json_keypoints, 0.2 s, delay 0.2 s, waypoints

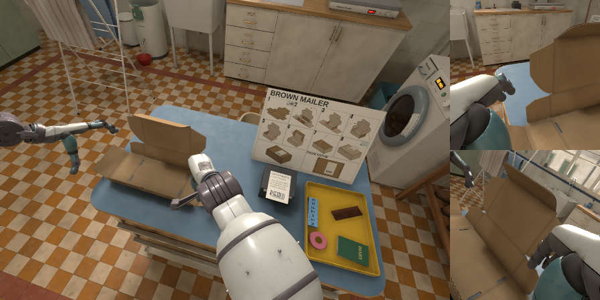R 756 -137 117, 11 17 -98, 86 48 18, 65, tips 21 0 153, 21 116 155, 8 54 93. L 765 252 98, -5 -52 -85, -100 7 1, 119, tips 21 45 130, 30 -160 130, 5 -160 131. Base. Camera 443 -298 730, 60 14 -79, 28 -96 5
{"right": {"points": [741.9, -157.4, 234.4, 718.9, -157.7, 109.1, 792.1, -116.8, 124.7], "thumb": [21.5, -0.4, 153.5], "index": [21.4, 116.4, 154.6], "middle": [8.5, 54.2, 93.2]}, "left": {"points": [771.0, 314.1, 200.5, 696.2, 256.7, 98.9, 834.8, 246.6, 97.6], "thumb": [21.4, 44.7, 130.1], "index": [30.2, -159.8, 130.4], "middle": [5.4, -159.8, 131.5]}, "base": [0.0, 0.0, 0.000]}

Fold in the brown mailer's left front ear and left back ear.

{"right": {"points": [720.1, -53.3, 232.7, 742.7, -92.6, 113.7, 773.5, -14.0, 124.0], "thumb": [21.3, -0.3, 153.5], "index": [21.4, 116.6, 154.5], "middle": [8.0, 54.3, 93.4]}, "left": {"points": [795.1, 322.8, 172.9, 714.7, 258.5, 80.0, 852.4, 239.6, 77.9], "thumb": [20.9, 44.1, 130.5], "index": [29.6, -160.1, 129.9], "middle": [5.5, -160.5, 132.1]}, "base": [-0.2, 0.0, 0.000]}
